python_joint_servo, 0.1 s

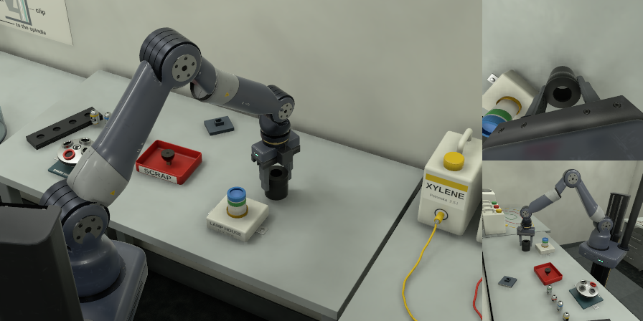R joints 45 49 76 0 54 -89, 426 -363 902, 1 -1 -100, 70 -72 1, 57. Torso joints 529. Base. Camera -1058 -537 2150, 77 13 -62, 15 -99 -3
arm.servo_j([0.782, 0.858, 1.333, 0.001, 0.938, -1.553])
arm.gripper.move(0.057)
torso.move(0.529)
base.move(0.000, 0.000, 0.000)

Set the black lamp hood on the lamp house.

arm.servo_j([0.785, 0.788, 1.352, 0.002, 0.989, -1.678])
arm.gripper.move(0.047)
